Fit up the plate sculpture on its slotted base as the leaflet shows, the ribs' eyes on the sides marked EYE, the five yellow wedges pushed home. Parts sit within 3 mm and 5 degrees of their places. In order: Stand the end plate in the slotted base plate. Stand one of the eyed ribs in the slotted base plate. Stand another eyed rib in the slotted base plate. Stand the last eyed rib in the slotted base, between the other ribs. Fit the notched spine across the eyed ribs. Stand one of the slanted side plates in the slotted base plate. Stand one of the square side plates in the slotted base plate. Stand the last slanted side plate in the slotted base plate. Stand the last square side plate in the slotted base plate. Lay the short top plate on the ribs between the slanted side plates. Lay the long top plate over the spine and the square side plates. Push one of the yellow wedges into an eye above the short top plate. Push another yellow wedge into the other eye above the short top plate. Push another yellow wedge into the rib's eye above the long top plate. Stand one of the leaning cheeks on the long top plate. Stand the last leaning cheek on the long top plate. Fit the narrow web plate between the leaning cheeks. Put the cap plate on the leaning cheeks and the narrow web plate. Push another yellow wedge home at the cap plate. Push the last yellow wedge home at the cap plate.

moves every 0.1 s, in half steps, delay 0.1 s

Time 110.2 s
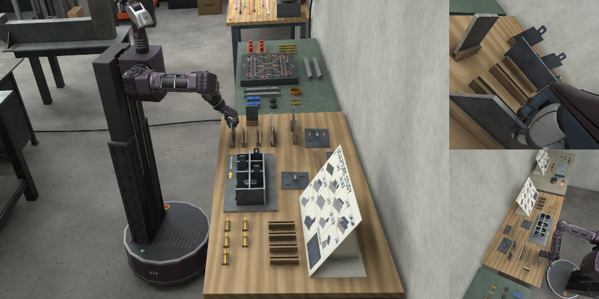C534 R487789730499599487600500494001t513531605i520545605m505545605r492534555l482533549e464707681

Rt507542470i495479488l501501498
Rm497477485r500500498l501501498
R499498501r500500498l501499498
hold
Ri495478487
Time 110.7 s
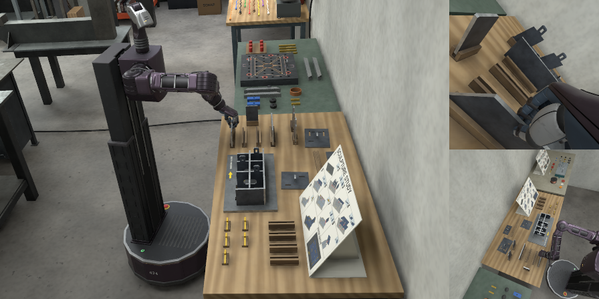C534 R487789730500599487600500494000t513533604i520545605m506545605r492533551l483532546e464707681

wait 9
R497498503
hold
hold
R499478501
R499456501e498460493
R499428501e496440490
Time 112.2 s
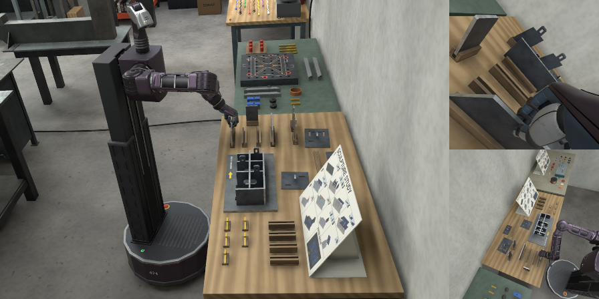C534 R487784729499599487600500494000t513533604i520545605m506545605r492533551l483532546e464704680

R496410502e491424489
R496386496e481394491
R497376486e471388478
R497388453504500498500e456404442
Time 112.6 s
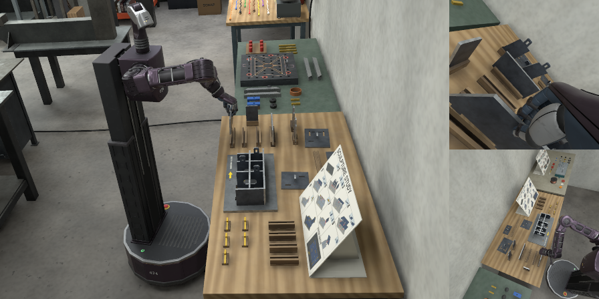C534 R487766728500599487600500494000t513533604i520545605m506545605r492533551l483532546e461685678

R498412418506500497500e444432405
R497444387507500496500e434460381
R497472373508500497500e425496367
R497488367508500497500e413518365
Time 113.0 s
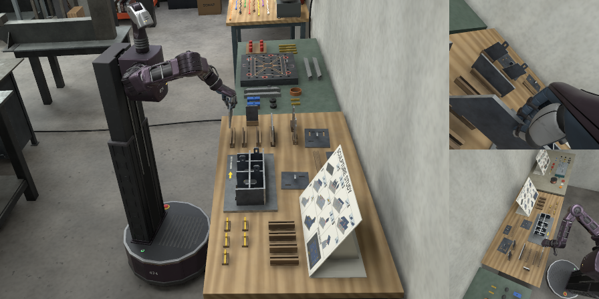C534 R487754708502600492600497494000t513533604i520545605m506545605r492533551l483532546e448677655

R497496367508500497500
R497498370507500496500e390550378
R496502371507500496500e383564391
R497520376507500496500e389576414
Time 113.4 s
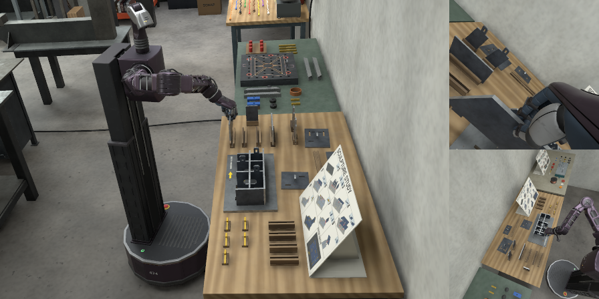C534 R487755678505600498600495494000t513533604i520545605m506545605r492533551l483532546e427686631

R497546387506500497500e407568439
R499578419504500498500e447570466
R500598456e481570485
R498598484e503564497
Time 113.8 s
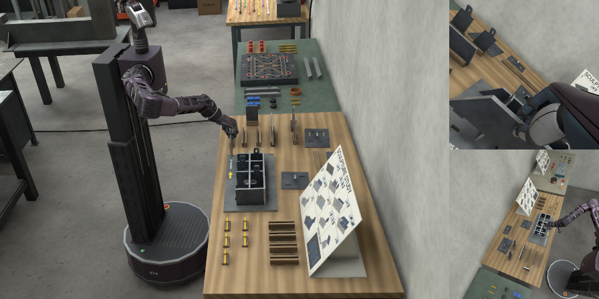C534 R487769664506600501600494494000t513533604i520545605m506545605r492533551l483532546e415700622

R497590500
R497568506
R499546504
R499522504
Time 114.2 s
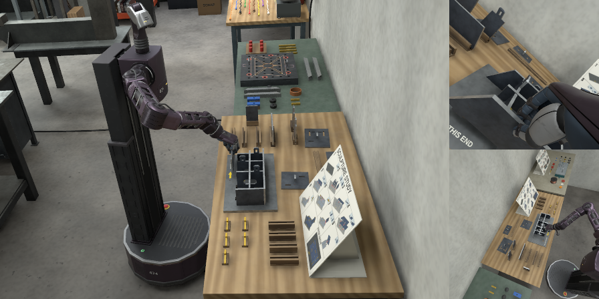C534 R487784663506600501600494494000t513532604i520545605m506545605r492533551l483532546e418710623

hold
hold
hold
R497494503501500499500
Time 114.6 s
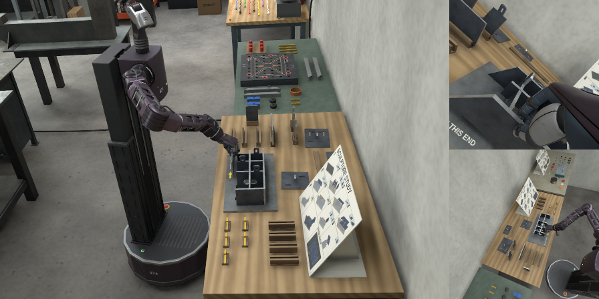C534 R487786663506600501600494494000t513532604i520545605m506545605r492533551l483532546e418710623

hold
R503496503496498499500
R507496504489496500500
R510494504486496500500
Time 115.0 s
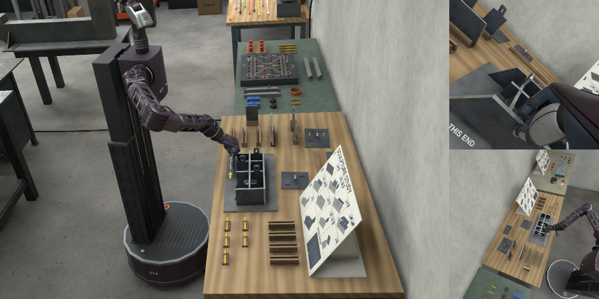C534 R488786663506600498600494496000t513532604i520545605m506545605r492533551l483532546e419711624

R510494504489496500500
R506494503492498500500
R501494501
hold
